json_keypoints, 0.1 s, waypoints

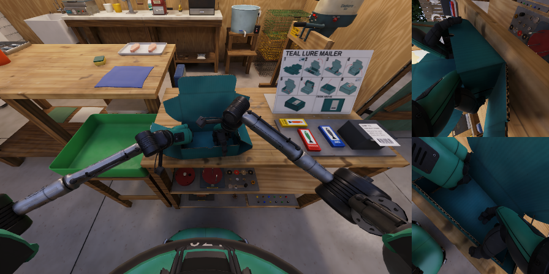R 444 -62 31, -33 -8 -94, 91 25 -34, 68, tips 15 5 124, 23 89 125, 6 86 125, -10 41 65, -21 39 58. L 514 101 28, 76 17 -63, -16 98 7, 0, tips 14 -38 122, 22 -51 124, 6 -51 122, -10 -41 57, -22 -41 52. Base. Head 0 46. Camera 112 0 498, 64 0 -77, 0 -100 0
{"right": {"points": [483.2, -52.3, 143.6, 403.9, -73.1, 45.7, 483.4, -51.3, 15.9], "thumb": [15.1, 5.2, 123.9], "index": [23.4, 89.3, 124.9], "middle": [6.4, 86.4, 125.1], "ring": [-9.5, 40.6, 64.8], "little": [-21.2, 39.1, 58.3]}, "left": {"points": [422.9, 81.0, 103.7, 512.2, 110.9, 28.7, 515.4, 91.2, 27.3], "thumb": [13.6, -38.5, 122.2], "index": [21.8, -50.6, 124.3], "middle": [5.9, -50.7, 122.4], "ring": [-9.8, -41.1, 57.2], "little": [-21.5, -41.1, 52.1]}, "base": [0.0, 0.0, 0.000], "head": [-0.002, 0.798]}

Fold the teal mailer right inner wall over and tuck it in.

{"right": {"points": [484.5, -52.2, 131.9, 402.9, -74.6, 37.0, 478.0, -54.1, 4.9], "thumb": [14.6, 6.9, 124.0], "index": [23.2, 86.6, 125.2], "middle": [6.3, 86.6, 125.2], "ring": [-9.6, 40.6, 64.1], "little": [-21.0, 39.1, 58.3]}, "left": {"points": [419.6, 90.5, 88.4, 511.2, 113.8, 13.8, 513.5, 93.9, 13.1], "thumb": [19.0, -64.2, 110.1], "index": [19.4, -33.6, 116.2], "middle": [4.8, -37.7, 115.1], "ring": [-10.6, -41.7, 55.9], "little": [-21.1, -40.8, 52.2]}, "base": [-0.5, 0.2, 0.000], "head": [-0.002, 0.793]}
